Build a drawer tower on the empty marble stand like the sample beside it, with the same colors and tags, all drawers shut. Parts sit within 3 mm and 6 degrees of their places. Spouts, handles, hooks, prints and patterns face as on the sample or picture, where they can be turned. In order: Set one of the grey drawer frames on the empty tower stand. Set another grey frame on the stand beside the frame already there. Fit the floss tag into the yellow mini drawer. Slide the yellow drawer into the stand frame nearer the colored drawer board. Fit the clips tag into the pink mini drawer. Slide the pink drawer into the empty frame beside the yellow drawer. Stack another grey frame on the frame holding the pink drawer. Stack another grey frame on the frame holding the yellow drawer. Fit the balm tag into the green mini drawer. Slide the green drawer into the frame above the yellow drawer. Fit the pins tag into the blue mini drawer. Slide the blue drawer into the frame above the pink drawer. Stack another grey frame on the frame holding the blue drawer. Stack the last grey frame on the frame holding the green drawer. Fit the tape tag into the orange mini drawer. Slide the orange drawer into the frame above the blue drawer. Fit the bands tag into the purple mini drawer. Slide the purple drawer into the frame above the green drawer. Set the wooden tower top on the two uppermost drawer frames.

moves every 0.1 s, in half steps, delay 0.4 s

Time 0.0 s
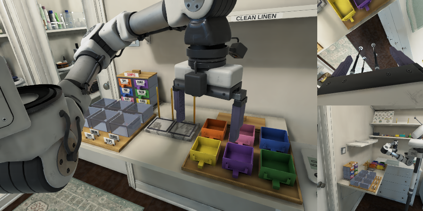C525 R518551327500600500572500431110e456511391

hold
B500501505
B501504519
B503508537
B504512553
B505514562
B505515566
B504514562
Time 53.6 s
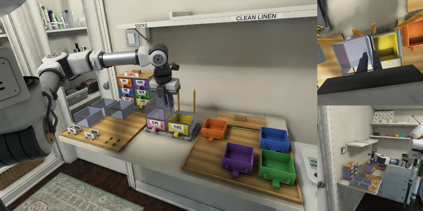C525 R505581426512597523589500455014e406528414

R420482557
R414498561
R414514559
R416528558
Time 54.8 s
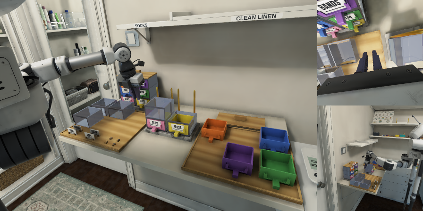C525 R464584455512596524589500455014e374538402

hold
hold
hold
hold
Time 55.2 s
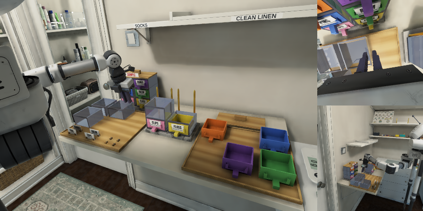C525 R455589462512596524589500455014e370541399

hold
R502498500
hold
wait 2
R500514500
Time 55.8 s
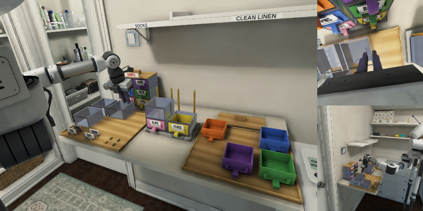C525 R454590462512596524589500455014e370541399

R500528500
R500540500
R500542500
R500534500
R500524500
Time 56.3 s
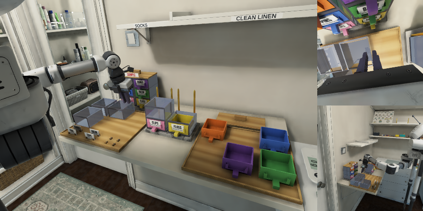C525 R454591462512596524589500455014e370542399

hold
hold
R500500500
R500500500500500500486
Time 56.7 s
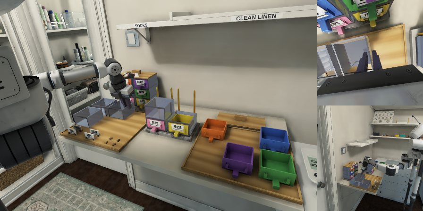C525 R454598462512596524589500455014e370545399

hold
hold
hold
hold
hold
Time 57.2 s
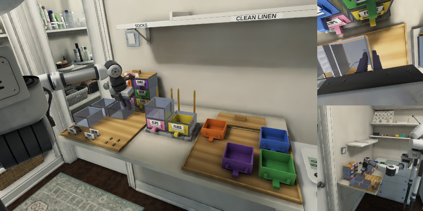C525 R454600462512596524589500455013e370546399

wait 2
R501488498
R507474494
R518454483
R531442469
R545432456
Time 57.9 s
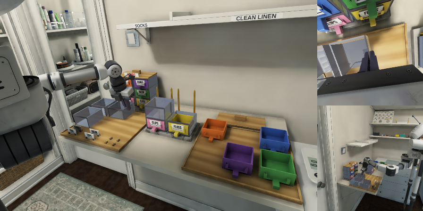C525 R454599462512596524589500455003e370546399

R555426447
R558424442e529464515
R559428440e535460516
R560432435e537460515
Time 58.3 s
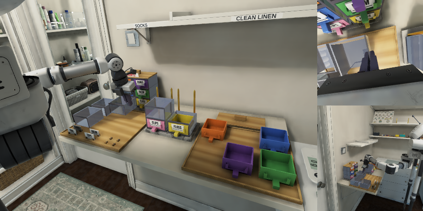C525 R460588456512596524589500455003e372540400

R564436434e543456516
R570442433
R574452434
R581462436
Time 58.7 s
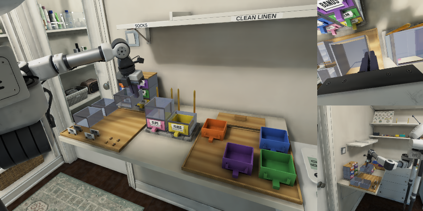C525 R470575446512596524589500455003e376534403

R588470439
R592476442
R595484445
R596492449
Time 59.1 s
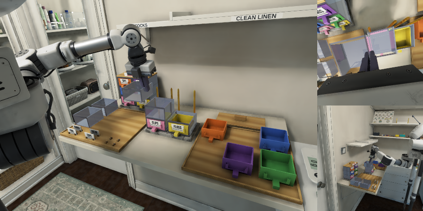C525 R484564432512596524589500455003e386525406

R597500451
R596510455
R589522461
R574534473
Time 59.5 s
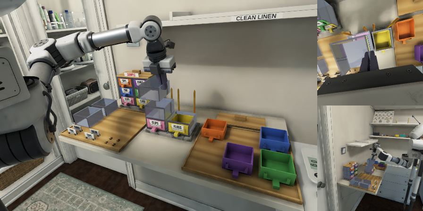C525 R503560420512596523589500455003e403518410

R556546484
R534558497
R516566506
R503558512
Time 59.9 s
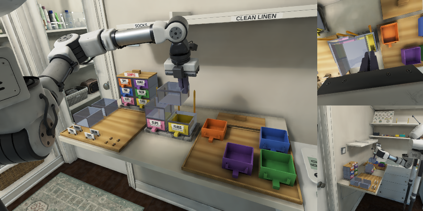C525 R524564410512596523589500455003e427517412

R497544511500500502500
R496524507
R499508502
hold
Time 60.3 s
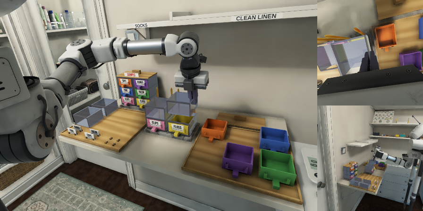C525 R528575411512596523589499455003e431521413

hold
R500508506
R499516513
R501520512
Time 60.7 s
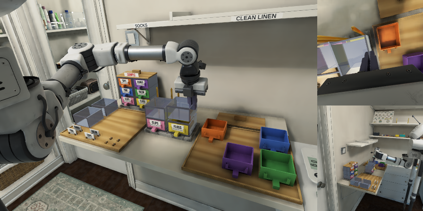C525 R528580412512597523589500455003e431524414

R501514506
R500510502
R500508500500500500511
hold
R500502500
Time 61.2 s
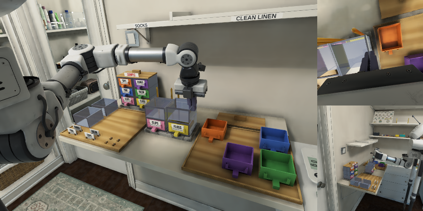C525 R528583414512597523589500455003e431525415

hold
hold
hold
hold
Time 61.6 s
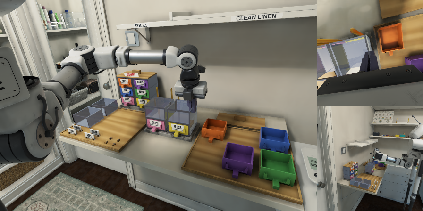C525 R528584414512596523589500455003e431526415

hold
R500482500
R498466500
R492462502
R482472501500500500540
R453480504498500500540
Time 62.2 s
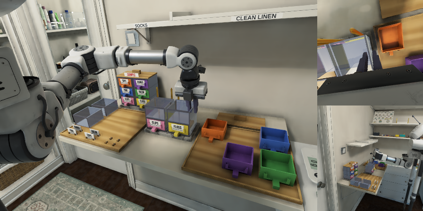C525 R528584414512597523589500455014e431526415

R423482505495500503540e424498501
R399482507493500504540e404502497
R387484508493500504540e392502490
R381488510493500504540e384502482
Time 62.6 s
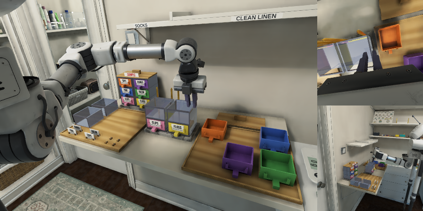C525 R527578414512597523589500455014e429523414

R380490508493500504500e384508476
R380496508493500504500
R380504508493500504500
R382518507493500504500
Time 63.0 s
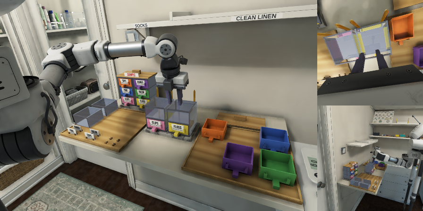C525 R508574416510598520589500455040e411522413

R386532504491500504500
R387544504491500504500
R390548505493500504500
R390548505493500504500
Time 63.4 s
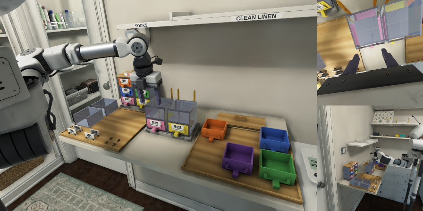C525 R483574417508599515589500455065e388525407

R388548506493500506500
R388548506493500506500
R390548505493500504500
R393548502493500504500
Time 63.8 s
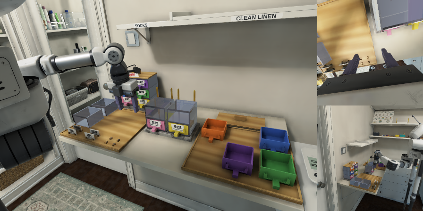C525 R460581419506599510589499455065e368532396

R398544503493498504500
R418536502
R443524502497500503500
R471512501
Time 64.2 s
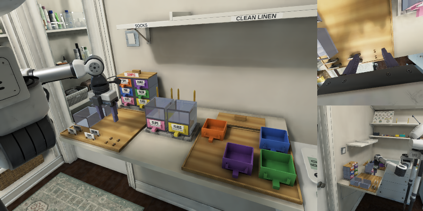C525 R438591420503600505589500455065e352539381

hold
hold
hold
R500514500
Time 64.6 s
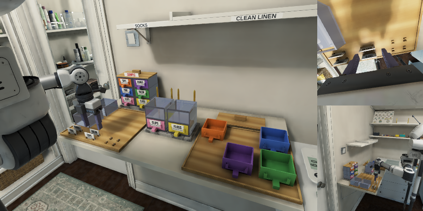C525 R421599420501600501589499455065e344544369

R500526500
R500530500
R500522502
R500512500
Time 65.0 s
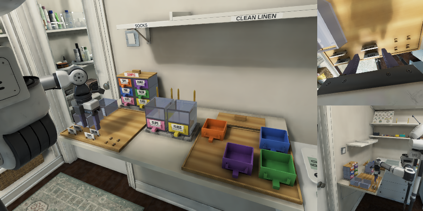C525 R419599421501600501589500455065e344544368

hold
R500500500
R500500500500500500484
hold
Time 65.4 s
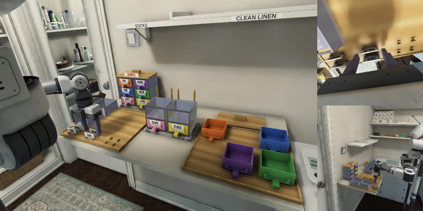C525 R419605421501600501589500455065e344546368

hold
hold
hold
hold
R500500500500500500495
